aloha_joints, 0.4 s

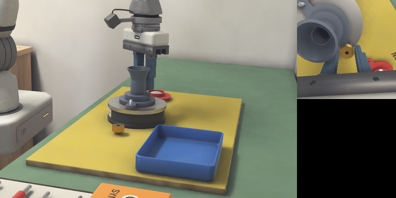R joints 17 16 107 0 57 -65, 518 -140 85, 1 -1 -100, -75 66 -1, 29. Torso joints 382. Camera 694 -1129 325, -16 95 -27, 98 18 4
[0.294, 0.274, 1.869, -0.005, 0.987, -1.134, 0.26, 0.382]

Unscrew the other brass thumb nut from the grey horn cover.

[0.293, 0.274, 1.869, -0.003, 0.989, -1.370, 0.00, 0.382]
